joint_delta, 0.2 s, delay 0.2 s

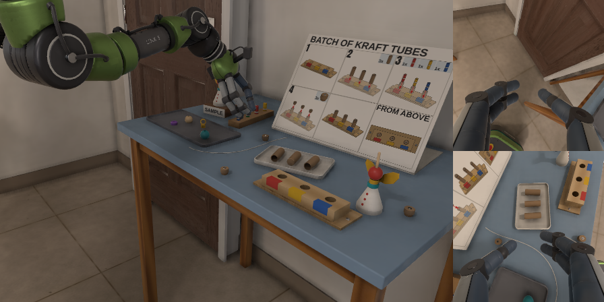R joints 3 6 94 -23 -54 164, 581 -360 914, 5 -54 -84, -100 -10 0, 37, tips 0 -27 145, 12 26 147, -12 26 147. L joints 18 -11 106 52 -57 81, 542 284 909, 57 11 -81, 51 -82 25, 30, tips 0 24 146, 12 -23 146, -12 -23 147. Torso joints 712. Base. Camera -231 -778 1185, 79 46 -39, 51 -86 2

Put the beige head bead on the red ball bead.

R414541455585496481499t500500500i500500500m500499501 L500500500501500500501t500500500i500500500m500500499 B500500500
